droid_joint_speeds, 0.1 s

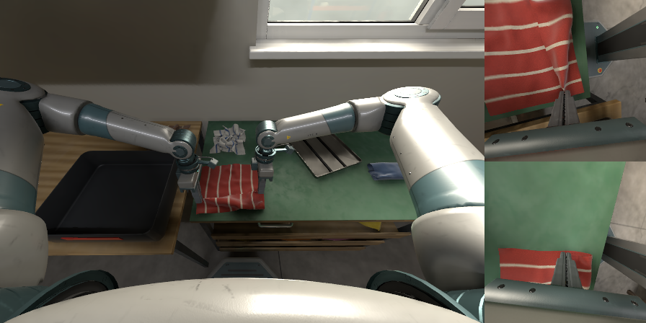R joints 86 26 -108 114 -89 74 -3, 444 -76 21, -21 0 -98, -98 -1 21, 2. L joints 93 38 -119 126 88 -67 -4, 402 171 24, -21 -1 -98, -98 -1 21, 2. Torso joints 699. Base. Head 0 52. Camera 130 0 617, 61 0 -79, 0 -100 0

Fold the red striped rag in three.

[0.03, -0.05, -0.02, 0.01, -0.05, 0.04, 0.08, 0.87, 0.00, -0.02, -0.01, -0.05, 0.03, -0.03, -0.03, 0.86, 0.000, 0.000, 0.000, 0.00, 0.00, 0.00]
